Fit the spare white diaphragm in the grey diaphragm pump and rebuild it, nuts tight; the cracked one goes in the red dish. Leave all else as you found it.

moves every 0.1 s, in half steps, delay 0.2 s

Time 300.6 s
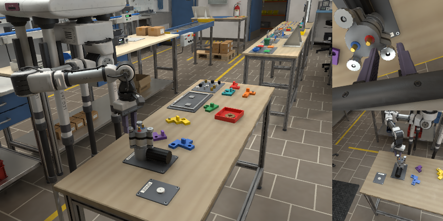C523 R463625500500600499456499410031e372574499

hold
hold
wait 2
R500500500498550500500
R500500500498600500500e500488500
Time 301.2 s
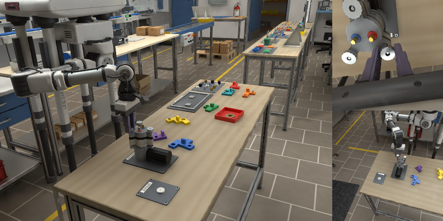C523 R462625500500600500461500408024e372574499

R500500500498626500500
R500500500498626500500e498482502
R500500500498628500500
R500500500500628500500e500480502
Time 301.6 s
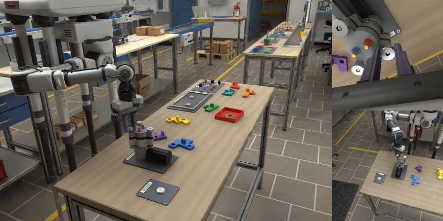C523 R462625500500600500419500442024e372572499

R500500500500628500500
R502500500498628500500
R502500500498628500500e498482502
R502500500498628500500
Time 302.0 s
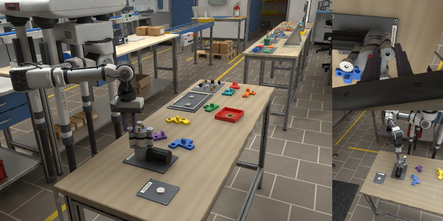C523 R462625500500600500404500527024e372569500

R502500500498628500500e496478502
R502500500498628500500
R502500500498630498500e496478504
R500500500498630498500
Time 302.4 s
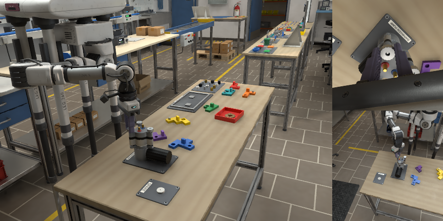C523 R462625500499600500461499592023e372566500

R500500500498628500500e498476504
R500500500500628500500
R500500500500628500500e502476504
R502500500498628500500
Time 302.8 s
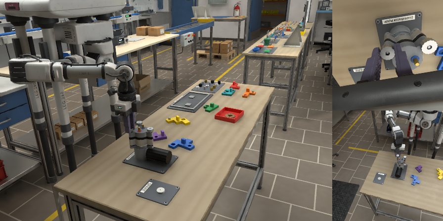C523 R462625500500600500548500588023e372562501

R502500500498628500500e502472504
R502500500498628500500
R502500500498628500500e504470504
R502500500498628500500
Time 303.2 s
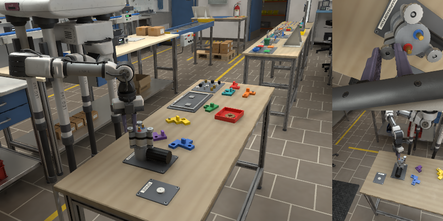C523 R462625500500600500599500517023e372557501

R502500500498628498500e504470506
R502500500498620498510
R502500500498578498508
R502500500500532500500
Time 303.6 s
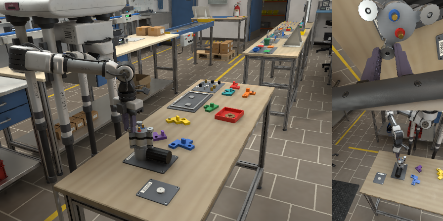C523 R462625500500600500575500434023e373551502

R500500500500506500500
R500500500500492500500
R500500500500450500500e494506500
R500500500500404500500
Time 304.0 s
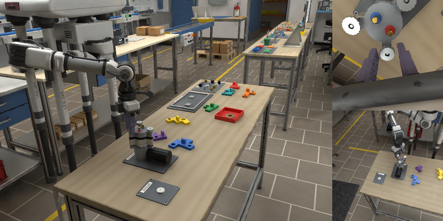C523 R463625500500600500547500412033e374549503

R500500500502378500500
R500500500502372500500e496532494
R500500500502372500500
R500500500500372500500e498522496
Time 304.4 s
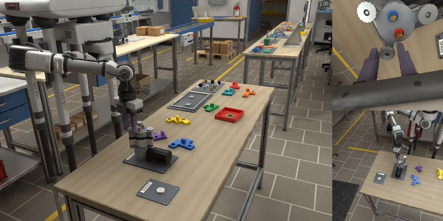C523 R463625500500600500586500450031e373553502

R500500500500372500500
R500500500500372500500e502522496
R500502500502372500500
R500500500502372502500e498516496
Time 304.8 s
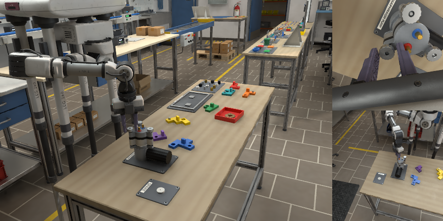C523 R463625500501600500593500536031e372559501

R500500500500372500500
R500500500500372500500e498514498
R498500500500372500500
R500500500500372502500
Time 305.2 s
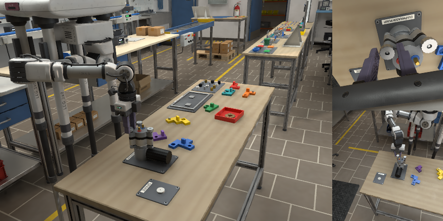C523 R463625500500600500530500596031e372563500

R500500500502372502500e500516496
R500500500502372500500
R500500500500372500500e500516498
R500500500500372500500
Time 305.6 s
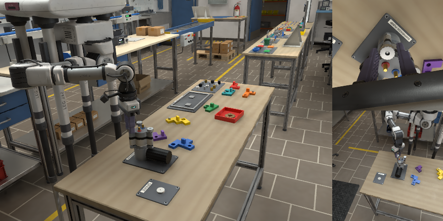C523 R463625500500600500444499583031e372567500

R500500500500372500500e500512500
R500502498502372500500
R500500500502372500500e500510500
R500498500502372500500
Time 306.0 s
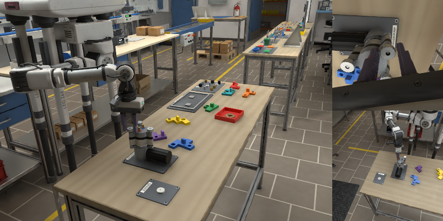C523 R463625500500600500400500507031e372570499

R500500500500372500500e500512498
R500502500500380500489
R500500500500422500500
R500502500500468500500
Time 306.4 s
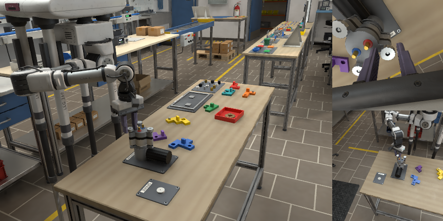C523 R462625500500600500432500427031e372573499

R500500500500494500500
R500500500
hold
hold
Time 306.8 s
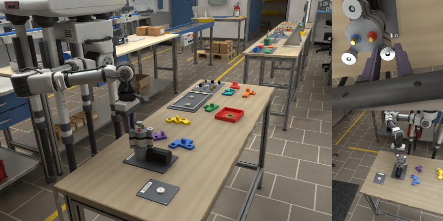C523 R462625500500600500462500408024e372575499

hold
R500500500500550500500
R500500500500600500500e498492500
R500500500498626500500
R500500500498628500500e502488500
R500500500498628500500
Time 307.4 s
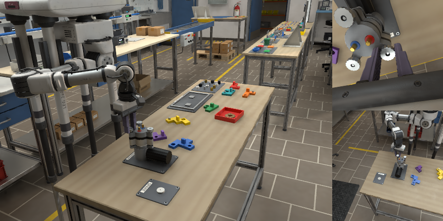C523 R462625500500600500434500425024e372574499

R500500500500628500500e502488500
R500500500500628500500
R502500500498628500500e500484500
R502500500498628500500
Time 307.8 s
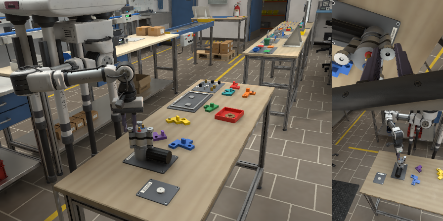C523 R462625500500600500400500505024e372572499

R502500500498628500500e502486500
R502500500498628500500e500484500
R502500500498628498500
R502500500498628498500e500486502
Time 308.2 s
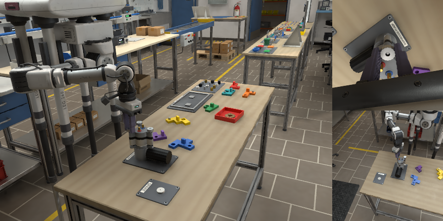C523 R462625500499600500442499581024e372570500

R502500500498628498500
R502500500498628500500e498478502
R502500500500628500500
R502500500500628500500e500480502
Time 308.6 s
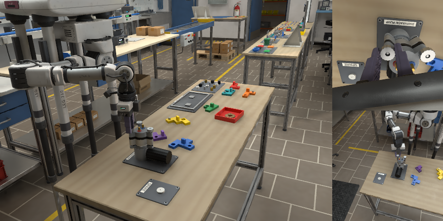C523 R462625500500600500527500596024e372567500

R502500498498628500500
R502500498498630500500e500478502
R502500498498630500500
R502500498498628500500
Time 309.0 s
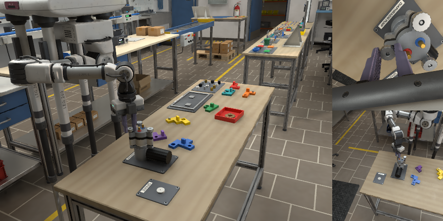C523 R462625500500600501592500539024e372563500

R502500498498628500500e502478502
R502500498498628500500
R502500498498620500510e500472504
R500500498498578500507
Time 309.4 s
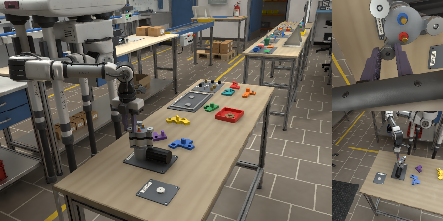C523 R462625500500600501588500452024e372560501

R500500498498532500500
hold
hold
hold
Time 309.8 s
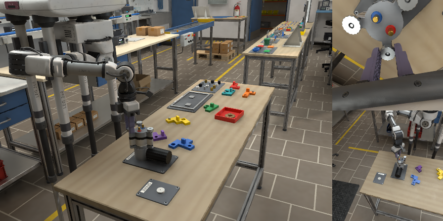C523 R462625500500600500548500412024e372556501

R500500500500492500500
R500500500500450500500
R500500500500404500500
R500500502500378500500e498520498
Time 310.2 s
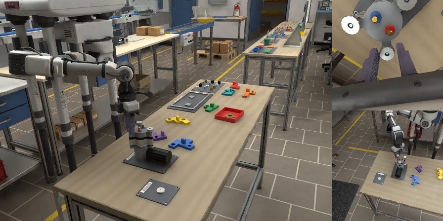C523 R462625500500600500549500413031e372556501

R500500500502374500500
R500500500502372500500
R500500500502372500500e498518498
R500500500500372500500
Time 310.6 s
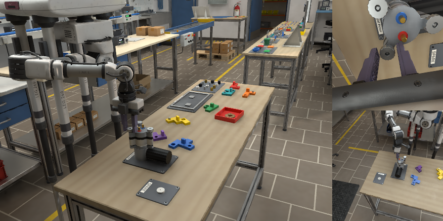C523 R462625500500600500595500470031e372560501

R500500500500372500500
R500500500500372500500e500516498
R500500500500372502500
R500500500500372502500e506510496
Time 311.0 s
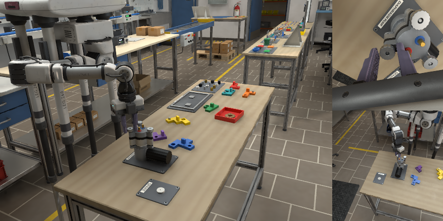C523 R462625500501600500583499556031e371565500

R500500502502372500500
R500500500502372500500e498512500
R500500500502372500500
R500500500500372500500e504512498
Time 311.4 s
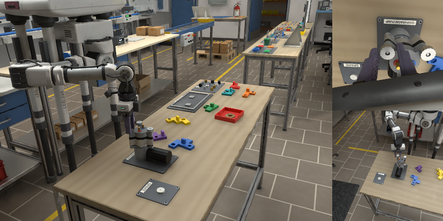C523 R463625500500600500508500600031e372568500

R500500500500372500500
R500502500500372500500e504510498
R500502500500372500500
R500500500500372500500e502508500
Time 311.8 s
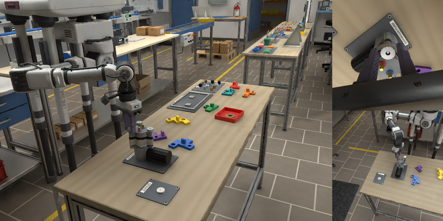C523 R462625500500600500427500568031e372570500

R500500500502372500500
R500500500502370502500e502508496
R500500500500372500500
R500500500500372500500e500506500
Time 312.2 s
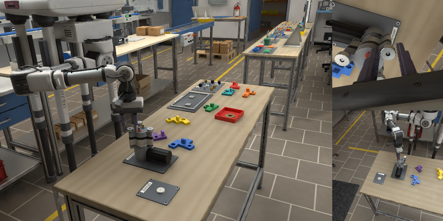C523 R462625500500600500401500485031e372573499

R500500500500380500489
R500500500500422500500
R500500500500468500500
hold
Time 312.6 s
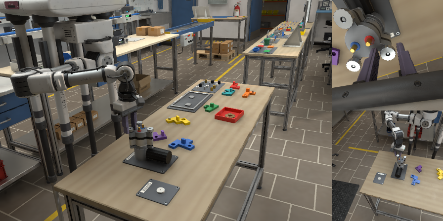C523 R463625500500600500449500414031e372574499

hold
hold
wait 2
R500500500500550500500e498492500
R500500500500600500500
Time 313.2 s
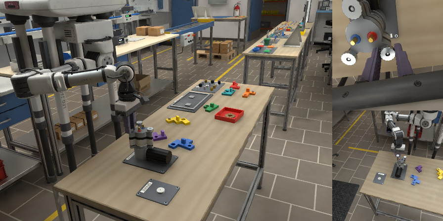C523 R462625500500600499461499408024e372575499

R500500500500626500500e500490498
R500500500500626500500
R500500500498628500500e502486500
R500500500498628500500
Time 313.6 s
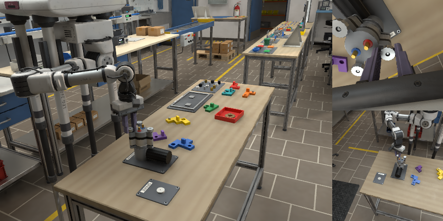C523 R462625500500600500419500442024e372574499

R500500500498628500500e502488500
R502500500498628500500e498484500
R502500500498628500500
R502500500498628500500e500488500
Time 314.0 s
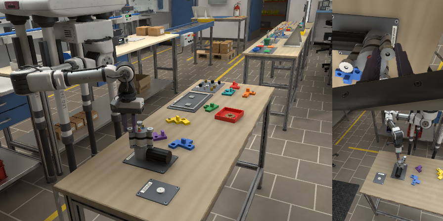C523 R462625500500600500404500527024e372572499

R502500500498628498500
R502500500498628498500e500486502
R502500500498628498500
R502500500498628500500e502482500
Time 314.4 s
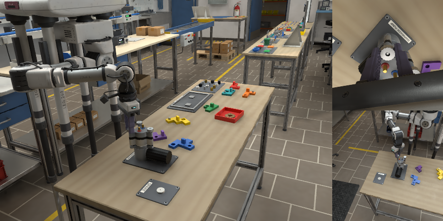C523 R462625500499600500461500592024e372569500

R502500500498628500500
R502500500498628500500e498478502
R502500500498630498500
R502500498498630498500
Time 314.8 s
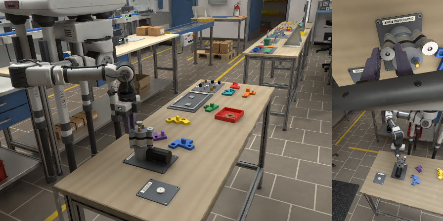C523 R462625500500600500548500588024e372566500

R502500498498628500500e498480502
R502500498498628500500
R502500498498628500500
R502500498498628500500e500476502
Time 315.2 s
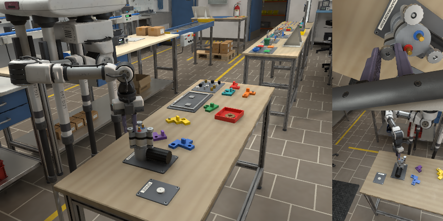C523 R462625500500600500599500517024e372563500

R502500498498628500500
R502500498498620500510
R500500498498578500506
R500500498498532500500
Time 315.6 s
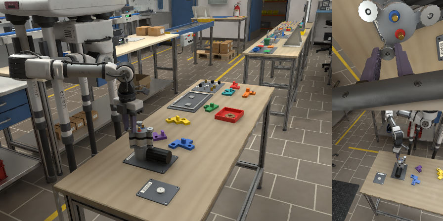C523 R462625500500600500575500434024e372559501

hold
hold
R500500500
R500500500500492500500
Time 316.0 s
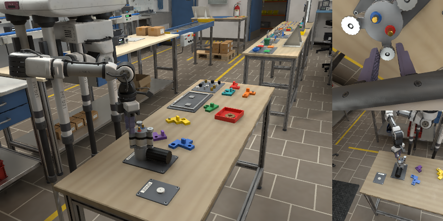C523 R462625500500600500547500412030e372558501

R500500500500450500500e498502500
R500500500502404500500
R500500502502378500500e496518498
R500500500502374500500
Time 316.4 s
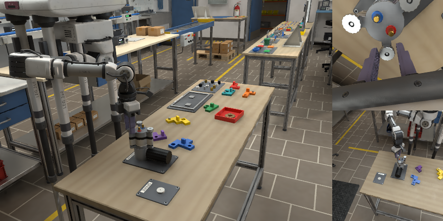C523 R462625500500600500566500425030e372559501

R500500500500372500500e500520498
R500500500500372500500
R502500502502372500500e500516498
R500500500502372500500
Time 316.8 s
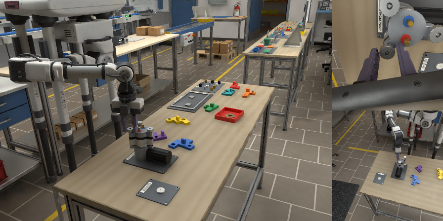C523 R462625500500600500600500492030e372562500

R500500500502372500500e502514498
R500500504502370500500
R500500502500372502500e504510496
R500502500500372500500
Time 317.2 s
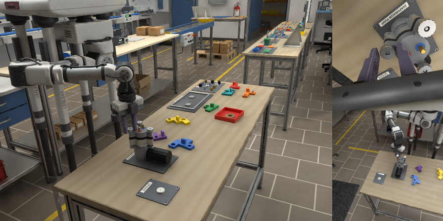C523 R462625500501600500568499573030e372566500

R500500498500372500500e500510500
R500500500502372500500
R500500500500372502500e500508498
R500500500500372500500
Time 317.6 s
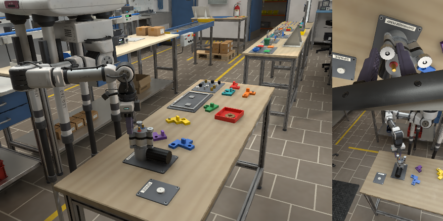C523 R463625500500600500485500599030e372569500

R500500500500372500500e504512498
R500500500502372500500
R500500500502372502500
R500502500502372500500e500508500
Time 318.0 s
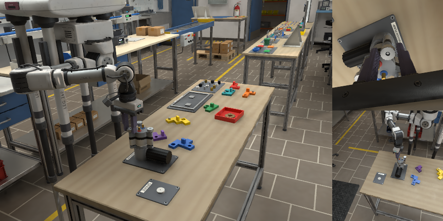C523 R462625500500600500413500550030e372571499

R500502502502372500500
R500500500500372500500
R500500500500372500500
R502500502500378500469
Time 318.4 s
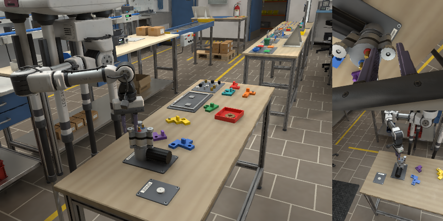C523 R462625500500600500407500464030e372573499

R500500500500420500500
hold
hold
hold
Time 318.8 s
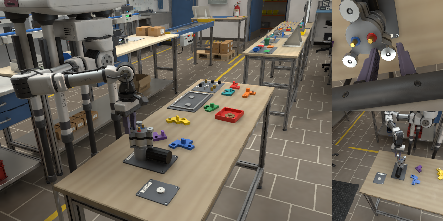C523 R463625500500600499460499409030e372575499

hold
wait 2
R500496500500546500500
R500496500500590500500e500494500
R500496500500614500500
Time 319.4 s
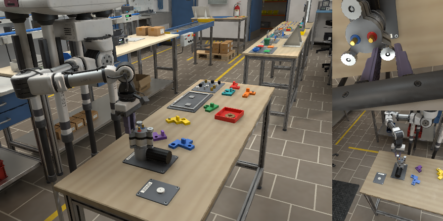C523 R462625500500600499460499409024e372575499

R500496500500616500500
R500496500498618500500e500494500
R500496500498618500500
R500496500498618500500e500488500
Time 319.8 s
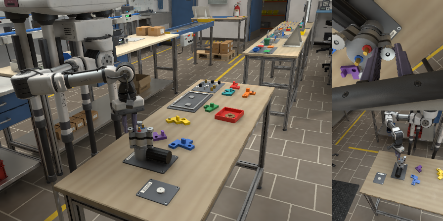C523 R462625500500600500407500464024e372575499

R500496500498618500500
R502496500498616500500
R502496500498616500500e502492500
R502496500498618500500
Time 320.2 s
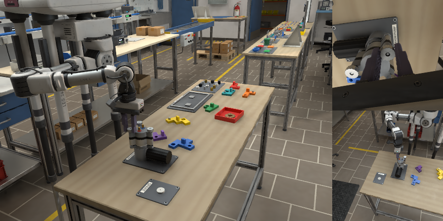C523 R462625500500600500410500545024e372574499

R502496500498618500500e500488500
R502496500498618500500
R502496500498618500500e500490500
R502496500498618500500
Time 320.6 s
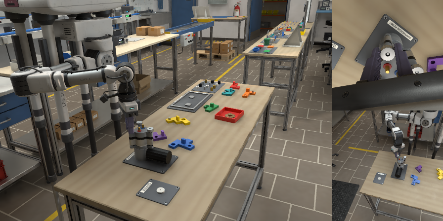C523 R462625500500600501471499596024e372573499

R502496500498612498500e500490500
R502496500498592498500
R502496498498568500500
R502496498498556500500
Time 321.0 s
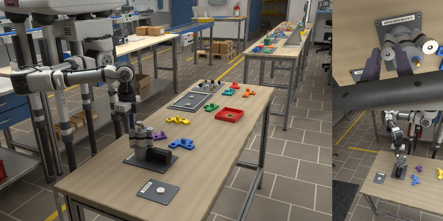C523 R462625500500600501549499587024e372572500

R502496498498554500500
R502496498498552500500
R502496498496552500500e502488500
R502496498496552500500
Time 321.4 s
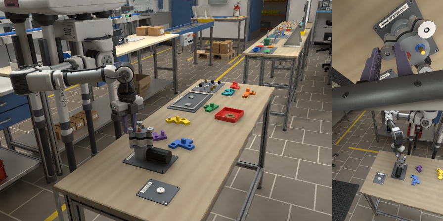C523 R462625500500600501579499561024e372572500

R502496498498552500500
R502496498498552500500
R502496498498554500500
R502496498498554500500
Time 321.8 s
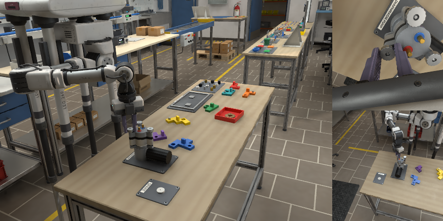C523 R462625500500600501596499529024e371571500

R502496498498554500500
R502496498498554500500
R502496498498552500500e502486498
R502496500500540500500
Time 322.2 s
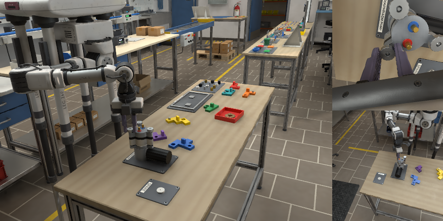C523 R462625500501600500600499492024e372571500

R502496500500526500500
R502496500500518500500
R502496500500518500500
R502496500500518500500
